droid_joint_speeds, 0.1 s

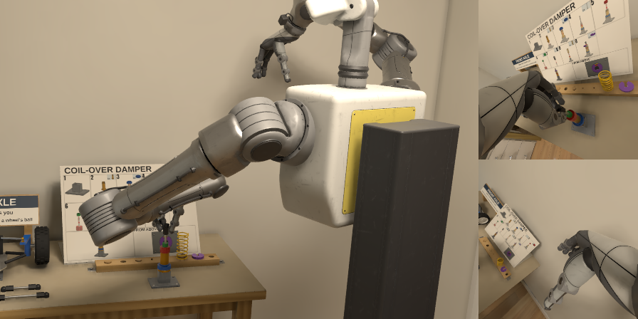R joints 94 74 -47 111 -94 98 -122, 525 -204 583, 0 0 -100, 100 0 0, 104, tips 9 -10 133, 25 112 135, 7 113 135, -11 113 131. L joints 41 39 -64 126 16 -103 93, 549 126 167, 0 0 -100, -96 -27 0, 16, tips 16 -35 134, 25 -66 135, 6 -67 135, -11 -44 71. Torso joints 831. Base. Camera -839 1092 734, 74 -64 -21, -65 -76 6

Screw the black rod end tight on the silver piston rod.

[0.00, 0.00, 0.00, 0.00, 0.00, 0.00, 0.00, 0.00, 0.000, 0.000, 0.000, 0.000, 0.000, 0.000, 0.000, 0.000, 0.000, 0.000, 0.000, 0.000, 0.01, 0.15, -0.02, 0.06, 0.05, 0.34, -0.31, 0.91, 0.000, 0.000, 0.000, 0.000, 0.016, 0.000, 0.000, 0.000, 0.000, 0.000, 0.000, 0.000, 0.000, 0.000, 0.000, 0.00]
